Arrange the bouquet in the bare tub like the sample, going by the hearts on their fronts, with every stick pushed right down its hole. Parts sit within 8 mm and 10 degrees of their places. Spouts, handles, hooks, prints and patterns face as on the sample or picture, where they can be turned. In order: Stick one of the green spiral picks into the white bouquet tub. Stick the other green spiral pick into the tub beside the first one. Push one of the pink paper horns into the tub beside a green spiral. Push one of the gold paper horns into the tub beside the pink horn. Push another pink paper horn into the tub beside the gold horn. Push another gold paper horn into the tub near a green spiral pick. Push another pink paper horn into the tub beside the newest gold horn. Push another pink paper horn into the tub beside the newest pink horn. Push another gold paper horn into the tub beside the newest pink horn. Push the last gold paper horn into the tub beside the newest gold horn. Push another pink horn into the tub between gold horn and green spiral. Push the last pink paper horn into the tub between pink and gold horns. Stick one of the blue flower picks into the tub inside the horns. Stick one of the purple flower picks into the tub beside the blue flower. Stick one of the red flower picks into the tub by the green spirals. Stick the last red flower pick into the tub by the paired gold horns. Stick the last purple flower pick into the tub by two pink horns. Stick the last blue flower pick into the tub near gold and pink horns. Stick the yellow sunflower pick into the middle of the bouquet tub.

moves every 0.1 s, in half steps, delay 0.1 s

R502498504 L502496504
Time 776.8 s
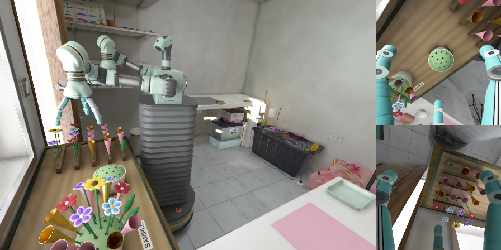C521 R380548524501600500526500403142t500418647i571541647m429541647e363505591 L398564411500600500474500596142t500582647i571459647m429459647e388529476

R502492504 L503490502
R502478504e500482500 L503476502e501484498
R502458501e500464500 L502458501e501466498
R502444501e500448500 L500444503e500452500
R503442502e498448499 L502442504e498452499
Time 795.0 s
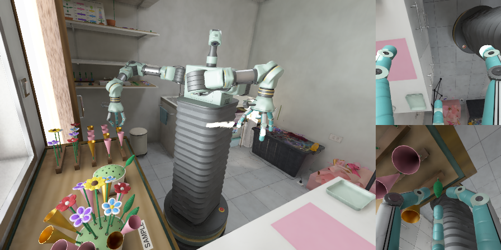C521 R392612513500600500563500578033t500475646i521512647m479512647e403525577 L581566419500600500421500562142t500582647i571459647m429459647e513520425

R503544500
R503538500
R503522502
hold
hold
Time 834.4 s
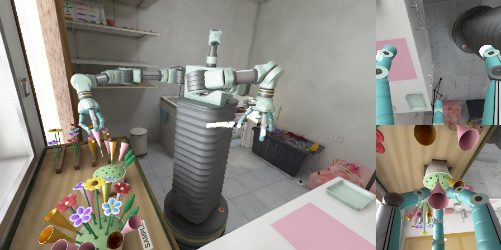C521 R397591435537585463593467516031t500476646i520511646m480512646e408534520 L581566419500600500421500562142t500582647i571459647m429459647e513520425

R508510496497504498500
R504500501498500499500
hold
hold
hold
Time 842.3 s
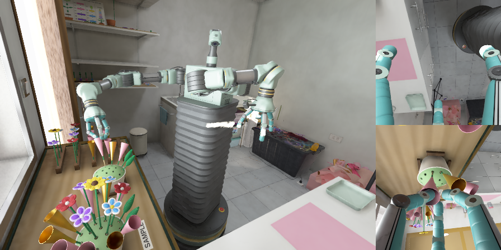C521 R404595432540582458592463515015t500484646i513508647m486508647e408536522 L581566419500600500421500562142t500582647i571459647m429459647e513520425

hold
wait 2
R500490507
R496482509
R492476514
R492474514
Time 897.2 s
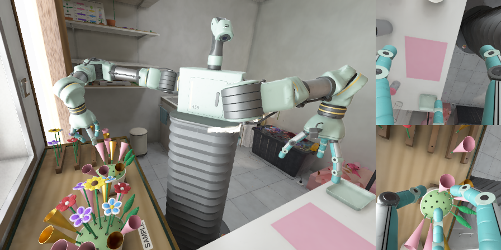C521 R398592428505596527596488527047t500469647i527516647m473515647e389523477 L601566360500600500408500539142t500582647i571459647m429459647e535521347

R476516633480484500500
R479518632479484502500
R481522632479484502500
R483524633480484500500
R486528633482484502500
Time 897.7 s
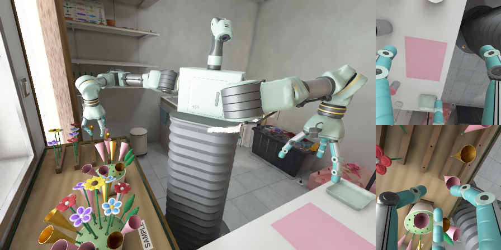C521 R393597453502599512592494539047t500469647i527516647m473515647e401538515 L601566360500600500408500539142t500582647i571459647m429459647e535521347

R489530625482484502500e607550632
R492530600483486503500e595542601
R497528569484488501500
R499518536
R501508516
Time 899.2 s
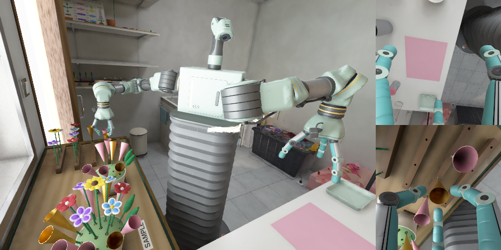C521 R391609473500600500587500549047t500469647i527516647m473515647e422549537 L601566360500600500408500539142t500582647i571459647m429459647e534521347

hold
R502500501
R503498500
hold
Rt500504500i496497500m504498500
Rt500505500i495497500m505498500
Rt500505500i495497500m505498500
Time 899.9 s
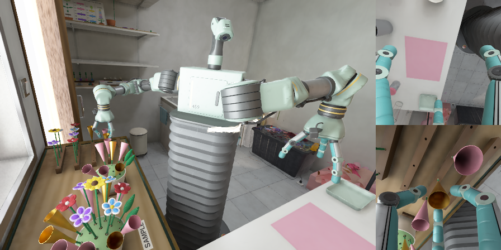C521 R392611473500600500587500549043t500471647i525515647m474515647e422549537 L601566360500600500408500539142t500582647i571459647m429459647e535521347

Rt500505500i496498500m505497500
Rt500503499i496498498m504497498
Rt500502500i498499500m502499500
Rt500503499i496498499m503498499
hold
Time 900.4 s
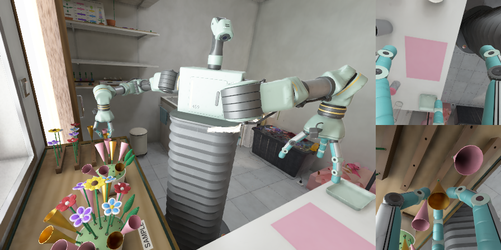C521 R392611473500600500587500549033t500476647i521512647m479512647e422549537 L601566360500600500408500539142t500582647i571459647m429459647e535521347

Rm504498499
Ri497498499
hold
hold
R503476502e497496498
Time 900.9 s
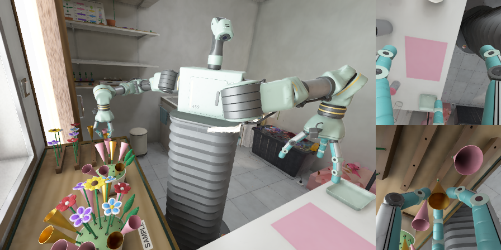C521 R392611473500600500587500549031t500476646i520512647m480512647e422549537 L601566360500600500408500539142t500582647i571459647m429459647e535521347

R502454501e494488498
R503430500e490476497
R500420493502498497500e477466488
R499422464505492494500e449460461
R494428429507486487500e419454427
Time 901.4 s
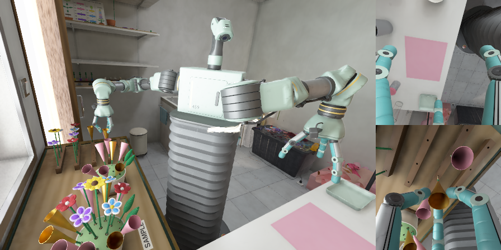C521 R391600472500600500587500549031t500476646i520512647m480512647e419544535 L601566360500600500408500539142t500582647i571459647m429459647e534521347

R493444397509482484500e400452396
R495458380511482481500e396452374
R500470374511482481500
R501476372511480481500
R502480374510480483500
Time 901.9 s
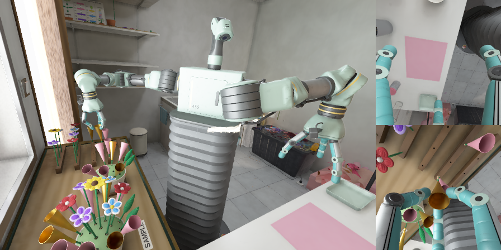C521 R390590450513599508579485559031t500476646i520512647m480512647e398534510 L601566360500600500408500539142t500582647i571459647m429459647e535521347

R505484373510478480500
R506490371510478480500
R507494370510478480500e470452333
R507496370511478481500
R511498372511478481500
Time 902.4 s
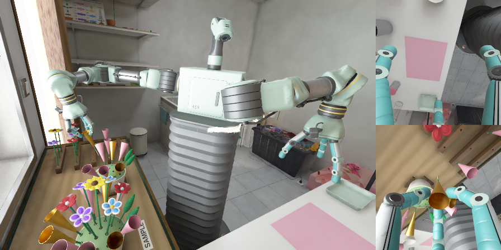C521 R391588422525595519565468569031t500476646i520512647m480512647e388523476 L601566360500600500408500539142t500582647i571459647m429459647e535521347

R514502372511476478500
R518506372512476477500
R520512376512476477500
R524516384512476479500
R523524413510480483500
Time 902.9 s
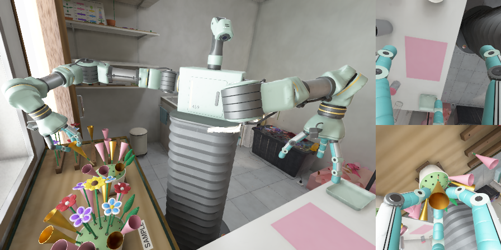C521 R393589394537587534545452575031t500476646i520512647m480512647e394522436 L601566360500600500408500539142t500582647i571459647m429459647e535520347

R521524444507484487500
R515518476503492492500
hold
hold
hold
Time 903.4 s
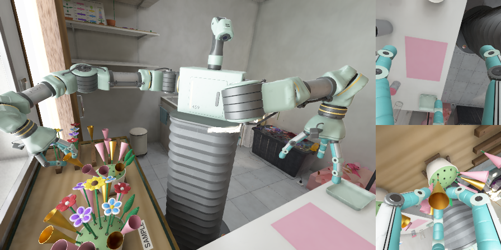C521 R396594384540582541534446577031t500476646i520512647m480512647e400526423 L601566360500600500408500539142t500582647i571459647m429459647e535520347

hold
R508506506500500500500
R513514509501500498500
R515520513
R514520515
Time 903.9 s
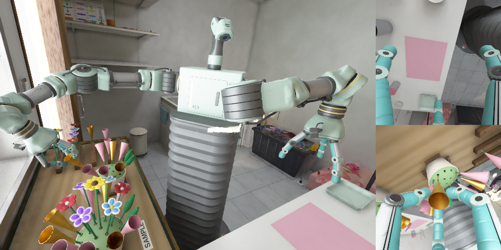C521 R397595385540582541534445577031t500476646i520512647m480512647e400527424 L601566360500600500408500539142t500582647i571459647m429459647e535520347

R516524516
R517524517
R516518512
Rt500502500i497497499m502498499
Ri498498499m501499499
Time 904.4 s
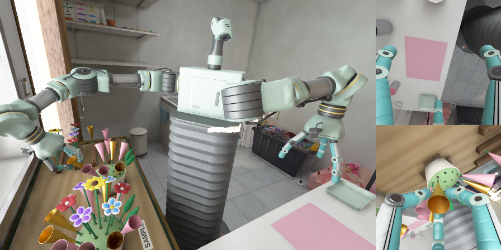C521 R399600387541582541534445576027t500478646i519511646m482510646e398529427 L601566360500600500408500539142t500582647i571459647m429459647e535520347

Rt500501500i499499500m500499500
Rm499500500
Rt500501500
R502498504t500501500i499500500
R504500505t500499500i501500500
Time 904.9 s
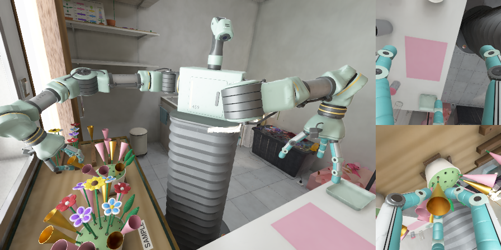C521 R400601387541582541534445576027t500478646i519510646m481510646e398529427 L601566360500600500408500539142t500582647i571459647m429459647e535520347

Rt500497500i502501500m499501500
R505500504t500496500i503502500m497502500
R503494500t500493500i507504500m493504500
R498488496t500494500i506504500m494504500
R493476490
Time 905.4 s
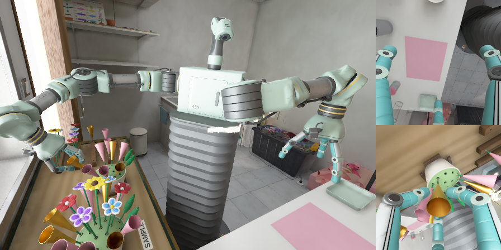C521 R399601388541582541534445576038t500472646i523513647m477513646e398529427 L601566360500600500408500539142t500582647i571459647m429459647e535520347

R488468486498502499500t500498500i502502500m498502501
R484460484497502498500
R486460485496502499500
R491470491
hold
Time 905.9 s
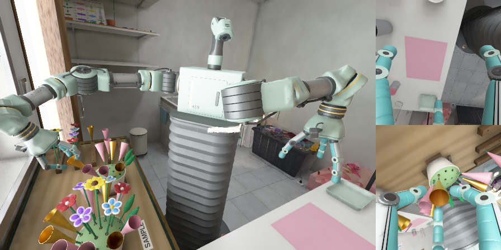C521 R396594384542582539534446577046t500469646i526516647m473515647e400526423 L601566360500600500408500539142t500582647i571459647m429459647e535520347

hold
hold
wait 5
R505498504501500498500t500508500i493496500m508496500
R504498505t500512500i490494500m511494500
Rt500512500i490494500m511494500
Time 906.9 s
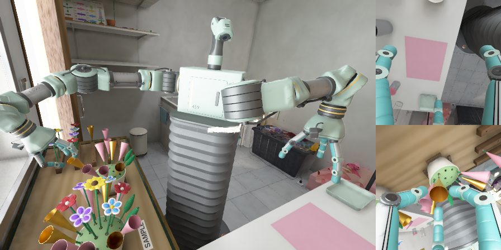C521 R396594384542582539534446577033t500476647i521513647m479512647e400526423 L601566360500600500408500539142t500582647i571459647m429459647e535520347

R504498505t500502500i497498499m504498499
Rt500503499i496497498m505497498
R506498505t500501500i499499500m501499500
Rt500504499i497498499m504498499
R506500505
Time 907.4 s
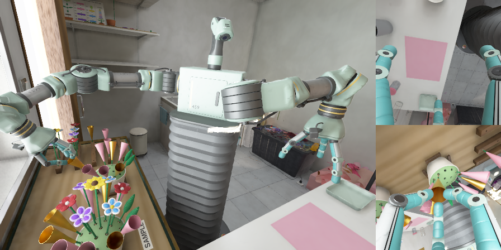C521 R396594384542582539534446577017t500483646i515508646m487508646e400526423 L601566360500600500408500539142t500582647i571459647m429459647e535520347

R511510508t500502501i499499501m501499501
R517520514t500501500i499500500m501499500
R525530520t500501499i498499499m502498499
R527538524t500499500i499500500m499500500
R527536524t500498502i500500501
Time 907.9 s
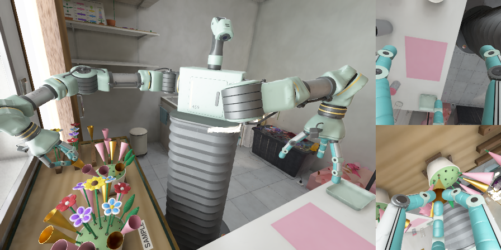C521 R399598386542582539534446577012t500486644i513508645m488507646e398528427 L601566360500600500408500539142t500582647i571459647m429459647e535520347

R522528521
R515516513t500497503
R509508511
R499490502t500495503m499501501
R490472493i501500501
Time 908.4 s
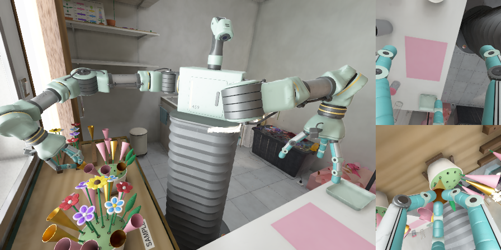C521 R400600388542582539534446577015t500484647i513508646m487508647e397530429 L601566360500600500408500539142t500582647i571459647m429459647e535520347

R490470490t500496502
R495478494t500500499
Rt500502499
hold
hold
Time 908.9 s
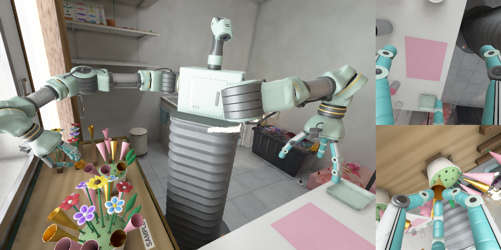C521 R398597386542582539534446577016t500484647i514508647m486508647e398528426 L601566360500600500408500539142t500582647i571459647m429459647e535520347

R491480506498500503500t500497500i503502500m497502500
R475464514494500505500t500488500i510506500m490506500
R457454543490500510500t500485500i513508500m487507500
R448456576489500512500
R444468605488500513500
R446480619486500512500
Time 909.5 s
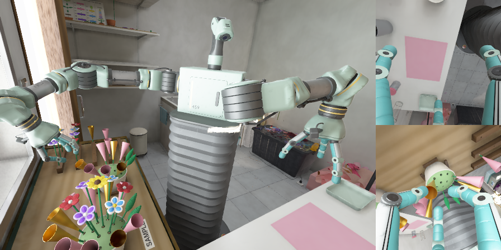C521 R391591394537586535537452580044t500469647i526515647m474515647e393522441 L601566360500600500408500539142t500582647i571459647m429459647e535520347

R453492624485500514500
R459500626488500513500
R466504626488500513500
R468508627488500513500
R469512628488500513500
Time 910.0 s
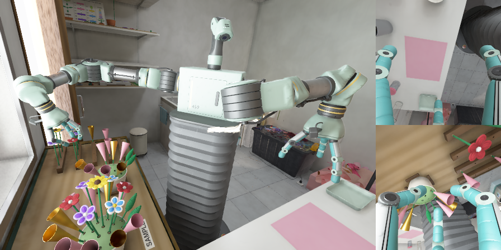C521 R380591420528592526541464584047t500469647i528516647m473515647e388523474 L601566360500600500408500539142t500582647i571459647m429459647e535521347

R469516628488500513500
R471518629489498512500
R472518628489498512500
R474518629491500513500
R472518628489500515500
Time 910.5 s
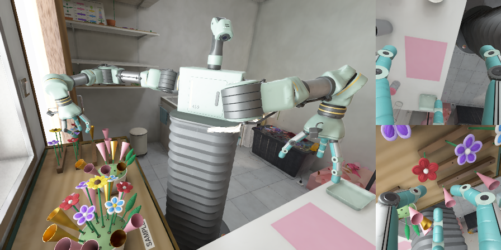C521 R373595448519597517543476587047t500469647i528516647m473515647e395532503 L601566360500600500408500539142t500582647i571459647m429459647e535521347

R472520628488500513500e558548608
R469518628489500512500e560544598
R468518627489500512500e560538585
R463514626489500512500e559532575
R461514622488498513500
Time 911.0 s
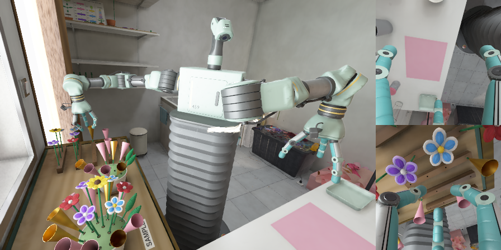C521 R366600475510599508545488588047t500469647i528516647m473515647e408541525 L601566360500600500408500539142t500582647i571459647m429459647e535521347

R459512616489498515500
R465514593491500513500
R474514567492500511500
R487510535
hold
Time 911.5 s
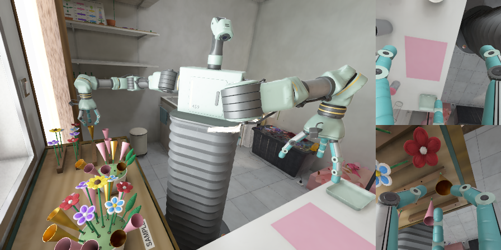C521 R358603496500600500546500589047t500469647i528516647m473515647e417545534 L601566360500600500408500539142t500582647i571459647m429459647e535521347

R500498503
hold
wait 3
R503496500
hold
R501496498
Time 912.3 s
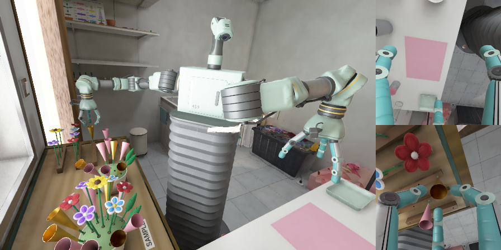C521 R357604497500600500545500589047t500469647i528516647m473515647e417545534 L601566360500600500408500539142t500582647i571459647m429459647e535521347

hold
R502496501
hold
hold
R504512501
R504526501
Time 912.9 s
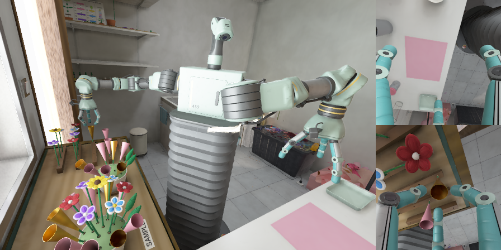C521 R357604496500600500545500589047t500469647i528516647m473515647e417545534 L601566360500600500408500539142t500582647i571459647m429459647e535521347

R506538502e504528495
R505536504e504528495
R503524502e501520496
hold
hold
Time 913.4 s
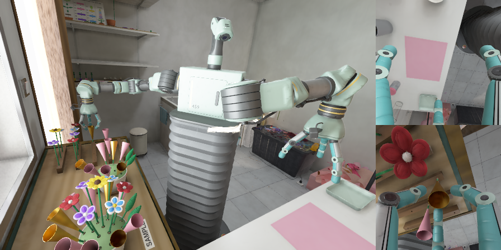C521 R358611497500600500546500589047t500469647i528516647m473515647e418549533 L601566360500600500408500539142t500582647i571459647m429459647e535521347

hold
hold
Rt500505500i495497500m505498500
Rt500506500m505497500
Rt500506500i495497500m505497500
Rt500502499i497498499m503498499
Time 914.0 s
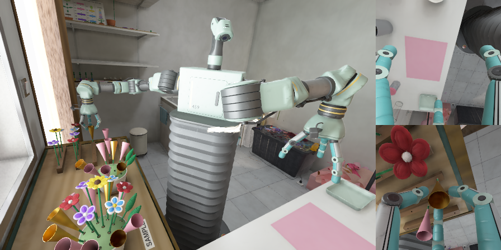C521 R358611497500600500545500589036t500474647i523513647m477513647e418549533 L601566360500600500408500539142t500582647i571459647m429459647e535521347

Rt500504499i495497498m505497498
Rt500502499i497498499m503499499
Rt500503499i496498499m504498499
hold
hold
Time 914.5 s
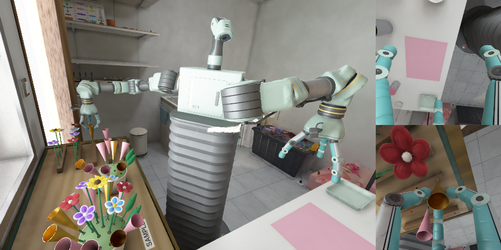C521 R358611497500600500545500589031t500476646i521512646m480512646e418549533 L601566360500600500408500539142t500582647i571459647m429459647e535521347

R503476500
R503454500
R503430500
R502422494500502497500
R507422466504506491500e469456478
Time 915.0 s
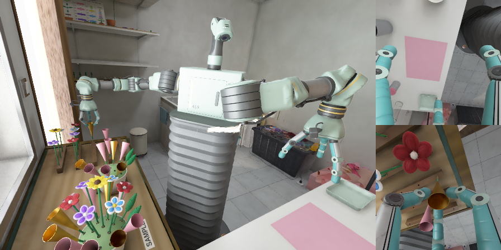C521 R358602496500600500546500589031t500476646i521512646m480512646e417544534 L601566360500600500408500539142t500582647i571459647m429459647e535521347

R516428433508510486500e448460453
R524442402511512481500
R530454386511514478500
R533466379511514478500
R536472378511514478500
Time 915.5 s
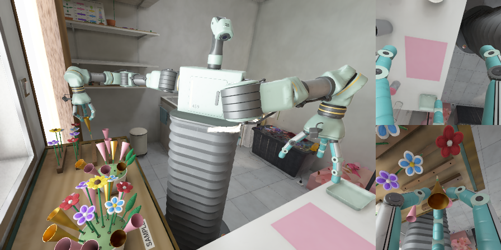C521 R363589474515599507553486584031t500477646i520512646m480511646e405536522 L601566360500600500408500539142t500582647i571459647m429459647e535521347

R538476379511514478500
R538480379512516477500
R536484378512516477500
R534486377512516477500
R537490376511514478500
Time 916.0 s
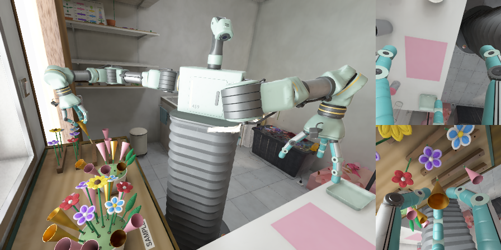C521 R370586450532594512558471576031t500477646i520512646m480511646e393529500 L601566360500600500408500539142t500582647i571459647m429459647e535521347

R539494378510514480500
R542500380510514480500
R544504381508512481500
R546508381507512483500
R550514383506510485500e499502378
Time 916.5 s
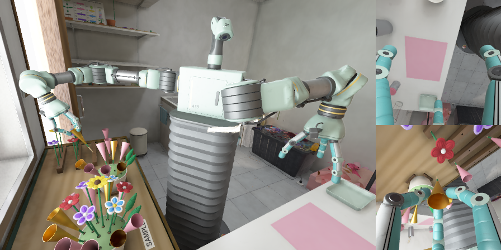C521 R379587421548586515559455567031t500477646i520512646m480511646e388527474 L601566360500600500408500539142t500582647i571459647m429459647e535521347

R552520387507510487500
R552522397505508489500
R546526419503506492500
R536526450502504494500
R522518476
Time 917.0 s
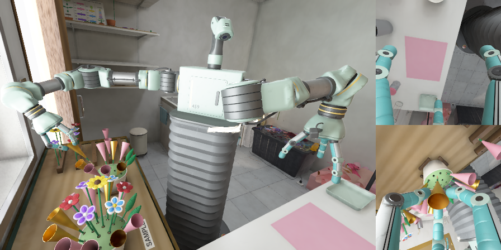C521 R388592403555582516559448562031t500477646i520512646m480511646e389529454 L601567360500600500408500539142t500582647i571459647m429459647e535521347

R512506494
hold
hold
hold
R506506502501500498500
